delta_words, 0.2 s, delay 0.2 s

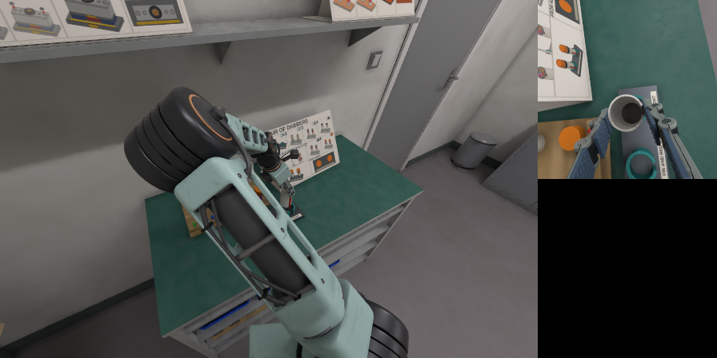R 69 579 552, 32 91 26, 60 1 -80, 46. Base. Camera 737, 0 69 72, 100 0 0

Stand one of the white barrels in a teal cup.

R right 7 down 4 away 1 cw 2 close 6
